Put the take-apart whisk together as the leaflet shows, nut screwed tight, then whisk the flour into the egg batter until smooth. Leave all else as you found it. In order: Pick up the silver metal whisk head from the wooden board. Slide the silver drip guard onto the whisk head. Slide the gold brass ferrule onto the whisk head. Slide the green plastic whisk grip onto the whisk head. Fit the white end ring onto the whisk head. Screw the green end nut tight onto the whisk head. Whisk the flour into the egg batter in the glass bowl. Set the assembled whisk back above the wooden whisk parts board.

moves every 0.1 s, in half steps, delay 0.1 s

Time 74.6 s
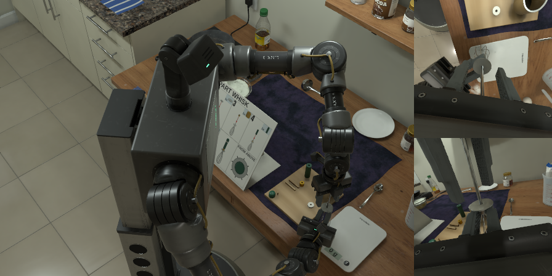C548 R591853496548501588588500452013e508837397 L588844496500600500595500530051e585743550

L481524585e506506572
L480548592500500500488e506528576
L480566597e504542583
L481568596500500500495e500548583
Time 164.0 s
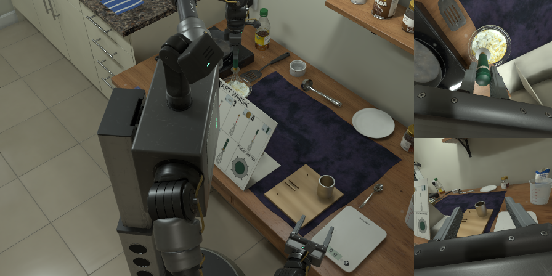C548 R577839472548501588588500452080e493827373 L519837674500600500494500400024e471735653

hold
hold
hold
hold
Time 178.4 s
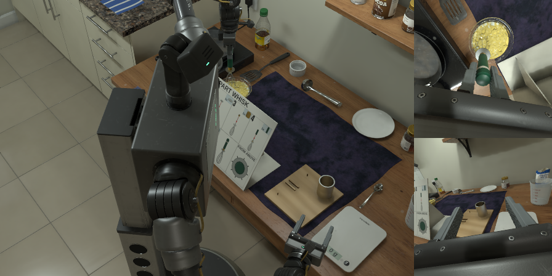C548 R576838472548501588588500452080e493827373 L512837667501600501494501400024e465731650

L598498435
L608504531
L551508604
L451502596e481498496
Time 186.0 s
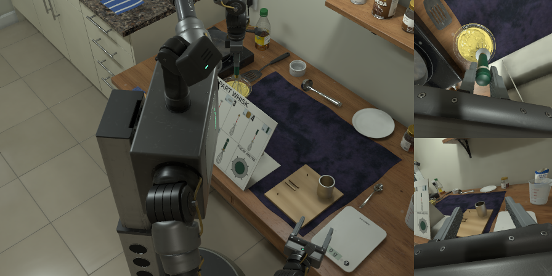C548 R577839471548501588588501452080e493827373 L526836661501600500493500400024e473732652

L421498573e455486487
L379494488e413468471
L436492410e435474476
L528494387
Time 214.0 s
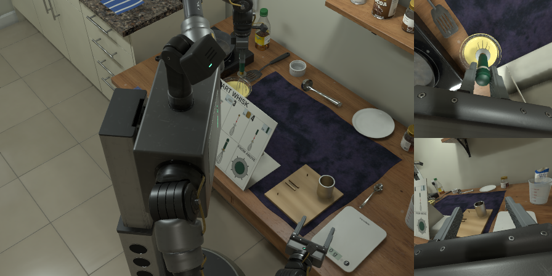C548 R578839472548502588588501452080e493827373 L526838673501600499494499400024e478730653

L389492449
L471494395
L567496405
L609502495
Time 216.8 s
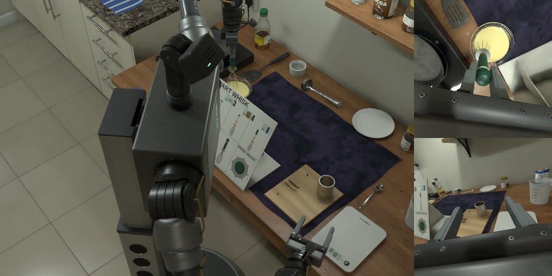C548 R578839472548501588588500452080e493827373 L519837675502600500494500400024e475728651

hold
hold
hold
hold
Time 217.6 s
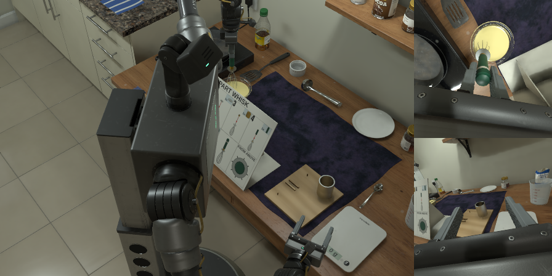C548 R577839471548501588588500452080e493827373 L519837674502600500494500400024e475728651

hold
hold
hold
L502490490
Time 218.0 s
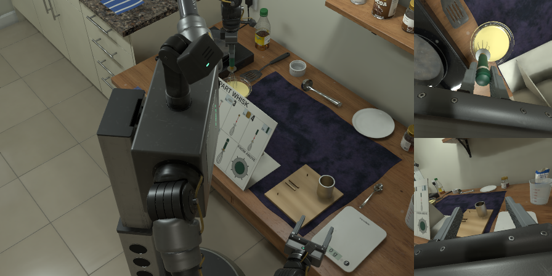C548 R577839472548501588588500452080e493827373 L519837674502600500494500400024e475728651

L504480481
L504466470e485486491
L506456464
L506446469
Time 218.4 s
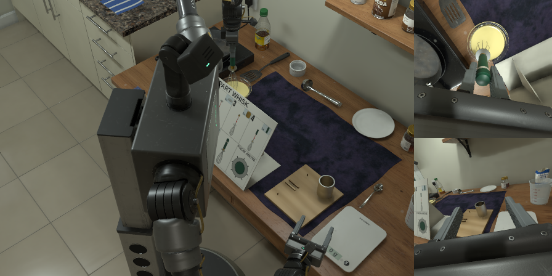C548 R577839472548501588588500452080e493827373 L519832670502600500494501400024e473726650

L505440478499500498500
L509442481494500496500
L518454472487500490500
L539480450473500479500
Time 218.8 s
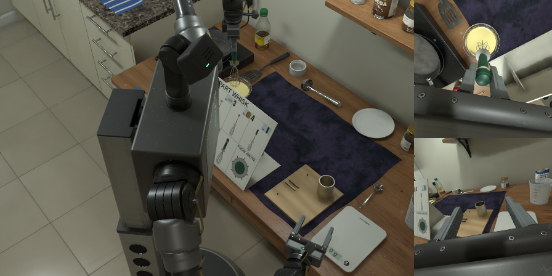C548 R577839471548501588588500452080e493827373 L521821665504600498494498400024e469720647

L560502427462500469500
L573514413465500470500
L579516406472500475500e493556518
L582514400480500485500
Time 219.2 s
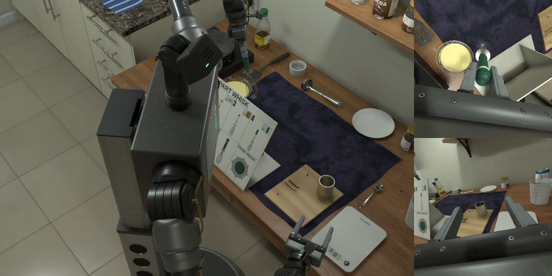C548 R577839472548501588588500452080e493827373 L533821650522595477492478403024e465724648

L583510397487500490500
L583508397493500494500
L581506396
L577500398
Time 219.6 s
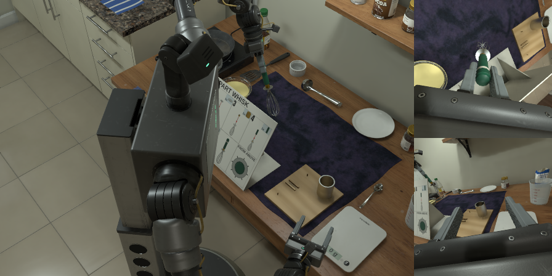C548 R577839472548501588588500452080e493827373 L549824630527591469490471405024e471734652

L573494398500502500500
L572486396503502503500
L569482395507500506500
L568478393510500507500
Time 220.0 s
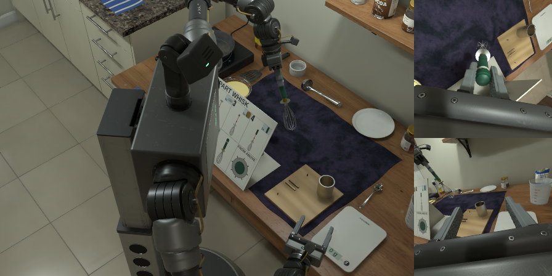C548 R577839472548501588588500452080e493827373 L565822606525592471490473404024e496746657

L564478399510500509500
Re502500499 L550482421508500508500e644570469
L533488441506500504500e603526471
Re497504503 L522490455505500502500e572490475
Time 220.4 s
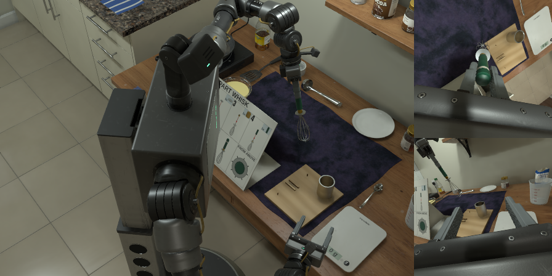C548 R578839472548501588588501452080e493827373 L576818589521595477491478403024e524760652

L519490459504500505500e566478475
Re498504501 L521492460504500505500e566474471
Re500500500 L528492446507500506500e582466457
L535494427510500507500e602456439
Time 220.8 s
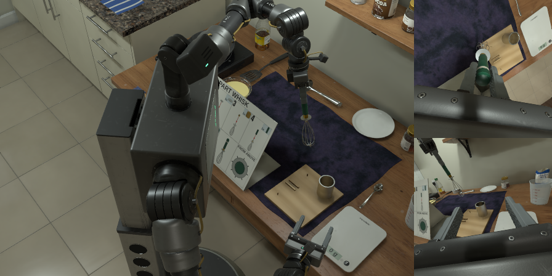C548 R577839472548501588588500452080e493827373 L580817580518596480492481402024e538754645

L540492417510500509500e610446423
L538494413510500509500e603440412
L534496415510500509500e591430405
L532498415510500509500e583426395
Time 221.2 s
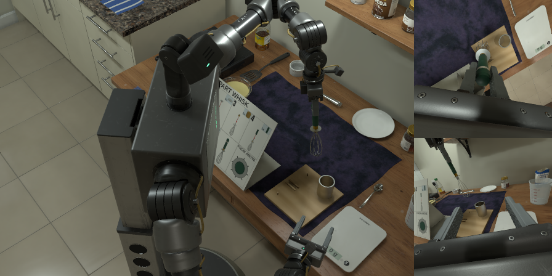C548 R577839471548501588588500452080e493827373 L588816563512599488493489401024e559742627

L532498415510500509500e572426387
L532500414510500509500e564428377
L530502414510500509500e554442380
L530500419510500509500e544452382
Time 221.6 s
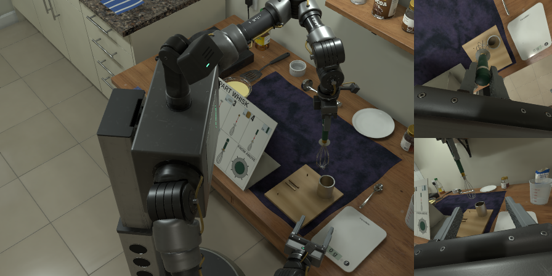C548 R577839472548501588588500452080e493827373 L594816546505600496494496400024e572728604

L524500435510500507500e532470405
L518498457e519484435
L508500479503500501500
hold
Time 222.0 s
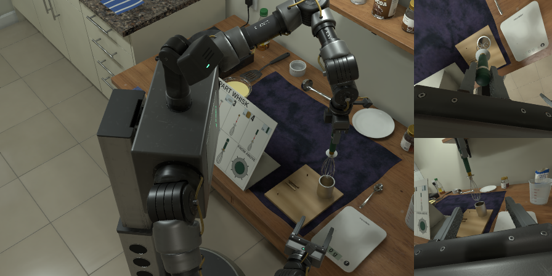C548 R577839471548501588588500452080e493827373 L598816536502600500494501400024e576724590

hold
hold
hold
hold
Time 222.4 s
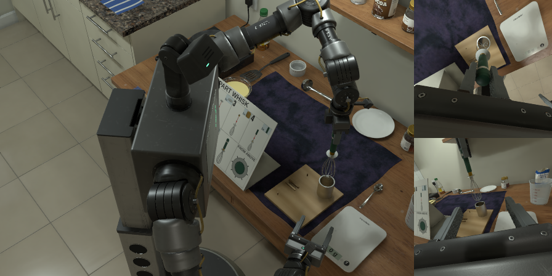C548 R577839472548501588588500452080e493827373 L598817536502600501494501400024e577724589

hold
hold
L503500501
L504500500
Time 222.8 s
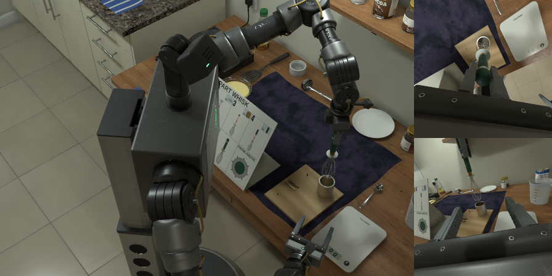C548 R577839472548501588588500452080e493827373 L598817536502600501494501400024e577724589

hold
hold
hold
L498508501
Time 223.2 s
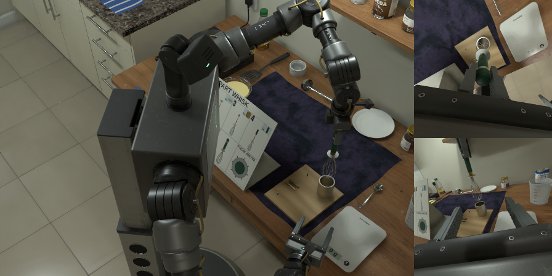C548 R577839471548501588588500452080e493827373 L598817536502600501494501400024e577725589

L498518501
L498526501498500501500
L499530498
L499534498
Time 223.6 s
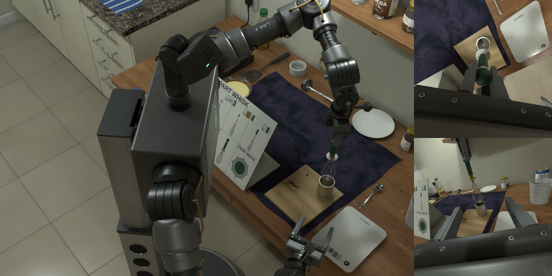C548 R577839471548501588588500452080e493827373 L598821536502600500494500400024e578727589

L500538500
L500548500
L500556500
L498554501
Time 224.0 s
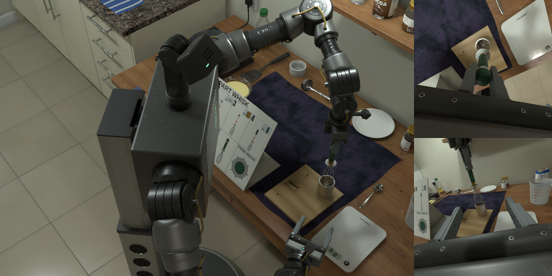C548 R577839471548501588588500452080e493827373 L598831536502600500494500400024e580735588

L500546500
L500532500
L497520499
L497508499
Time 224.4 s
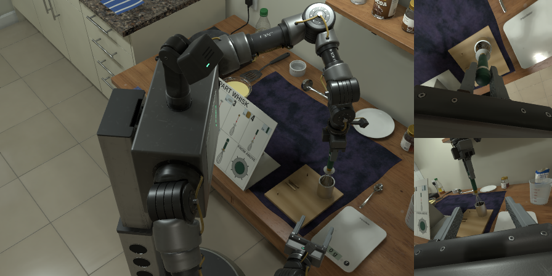C548 R577839472548501588588500452080e493827373 L598838536502600500494500400024e581739587

hold
L500500500
hold
hold
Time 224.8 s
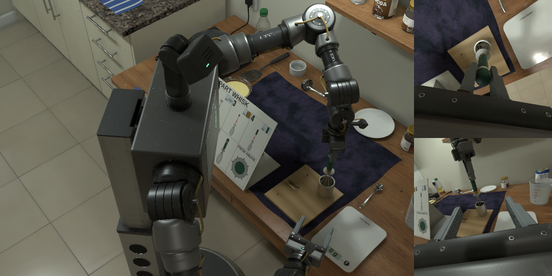C548 R577839471548501588588500452080e493827373 L598839536502600500494500400024e582740587

hold
hold
L498500501500500500516
hold
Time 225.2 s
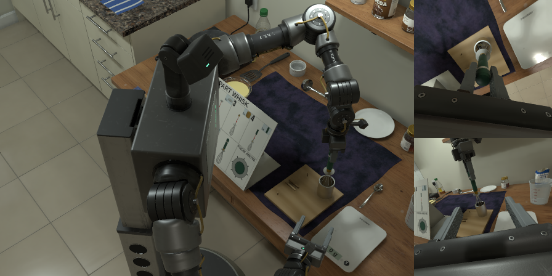C548 R577839471548501588588500452080e493827373 L598839536502600500494500400024e582740587

hold
L500500500
L500500500500500500510
L500492500
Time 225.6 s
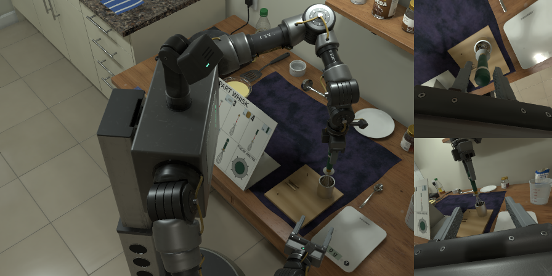C548 R577839471548501588588500452080e493827373 L598839536502600500494500400050e582740587

L500480500500500500521
L500462500e493468503
L498448501500500500522
L490440502
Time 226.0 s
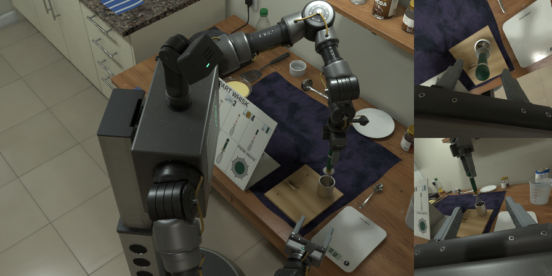C548 R577839472548501588588500452080e493827373 L598834536502600500494500400078e581737588

L478438505500500500512
L463438510
L449440514500500500503
L448450512
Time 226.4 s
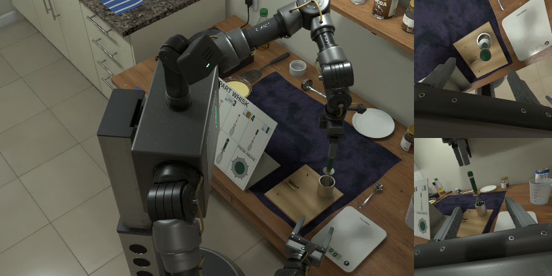C548 R577839471548501588588500452080e493827373 L591820538502600500494500400100e577727593

L460466509
L480482504
hold
L500498500
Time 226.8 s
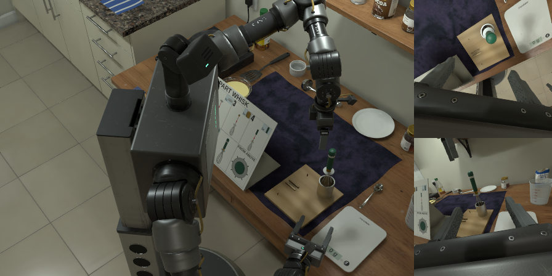C548 R577839471548501588588500452080e493827373 L586815539502600500494500400100e574724595

hold
hold
hold
hold
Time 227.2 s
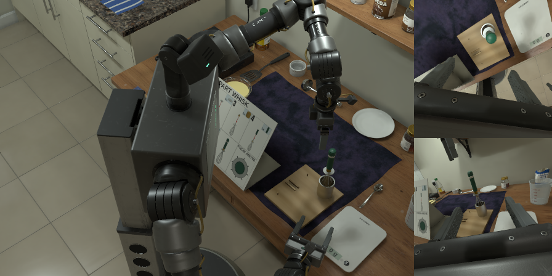C548 R577839472548501588588500452080e493827373 L586815539502600500494500400100e574724595

hold
hold
hold
hold
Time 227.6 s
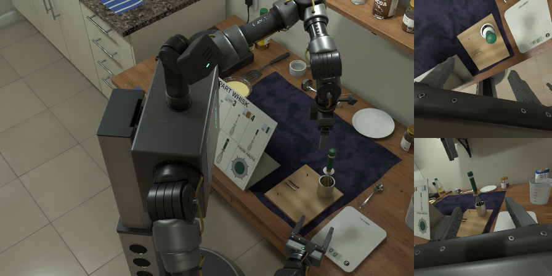C548 R577839471548501588588500452080e493827373 L586815539502600500494500400100e574724595

hold
hold
hold
hold
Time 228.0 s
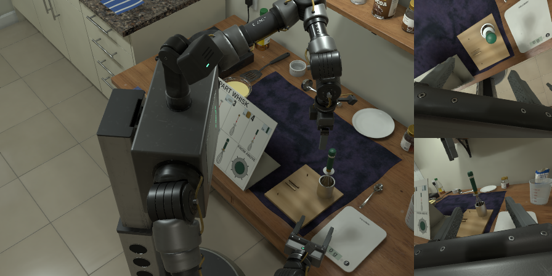C548 R577839471548501588588500452080e493827373 L586815539502600500494500400100e574724595

hold
hold
hold
hold
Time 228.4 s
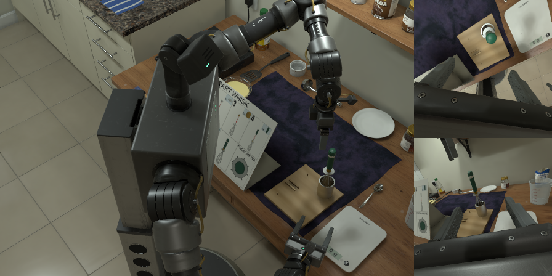C548 R577839471548501588588500452080e493827373 L586815539502600500494500400100e574724595

done
